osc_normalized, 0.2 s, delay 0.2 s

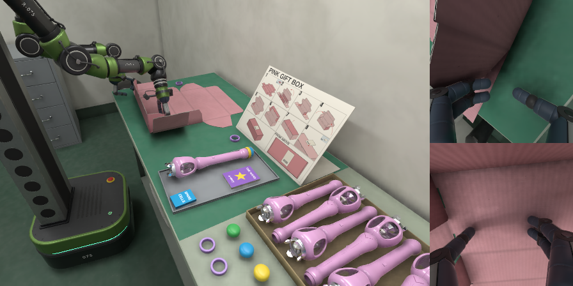R 513 -75 18, 0 1 -100, -10 100 1, 89, tips 0 -54 145, 12 52 147, -12 52 147. L 365 255 17, 43 7 -90, -81 -40 -43, 32, tips 0 25 129, 12 -24 131, -12 -24 131. Base. Camera 414 -1163 628, 25 77 -58, 95 -30 0

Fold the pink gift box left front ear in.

[0.000, 0.000, 0.000, 0.000, 0.000, 0.000, -0.44, 0.000, 0.000, 0.000, 0.000, 0.000, 0.000, 0.000, 0.000, -0.006, 0.108, -0.088, 0.017, -0.030, 0.012, -0.141, 0.27, 0.000, 0.019, 0.000, 0.000, -0.037, -0.001, 0.000, -0.013, 0.000, 0.000, 0.000, 0.000]
